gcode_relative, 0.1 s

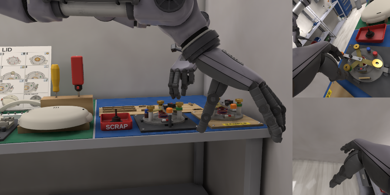R 623 -9 113, 0 0 -100, 100 0 0, 96, tips 15 -12 123, 26 105 124, 5 106 125, -16 106 122, -40 102 103. L 433 449 96, 0 1 -100, 22 97 1, 44, tips 15 -17 124, 23 -76 126, 5 -77 125, -11 -40 66, -27 -38 59. Base. Camera 627 -523 253, -30 94 -17, 95 30 -1

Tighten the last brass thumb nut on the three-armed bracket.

T2 G91 G1 X-3.9 Y0.8 Z5.4 A0.1 B0.0 C7.5 S44.6
